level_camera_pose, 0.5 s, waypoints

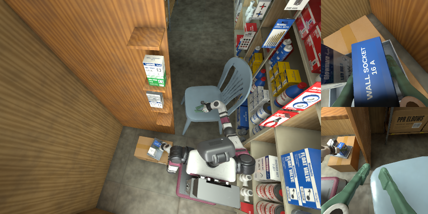R 203 1264 617, -74 66 15, 39 23 89, 22. L -204 1591 377, -60 72 35, 50 0 87, 49. Camera 1888, -10 88 46, 99 11 0
R551816404426566515539523589022 L449898344440572535550500587049

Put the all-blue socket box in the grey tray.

L449900344440572535550500587074
